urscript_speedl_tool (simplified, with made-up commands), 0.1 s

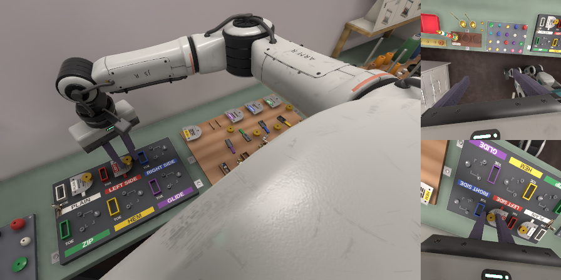R -230 475 303, -1 100 1, -71 0 -70, 29. L -505 204 -144, 0 100 0, 74 0 67, 128. Base. Head -42 52. Camera 508, 0 79 61, 100 0 0

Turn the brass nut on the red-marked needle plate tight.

right: speedl(in_tool([-0.008, 0.005, 0.001, -0.03, -0.01, -2.25]), a=5)
right: rq_move(196)
left: speedl(in_tool([0.000, 0.000, 0.000, 0.00, 0.00, 0.00]), a=5)
left: rq_move(0)
set_base([0.000, 0.000, 0.00])
set_head([0.00, 0.00])
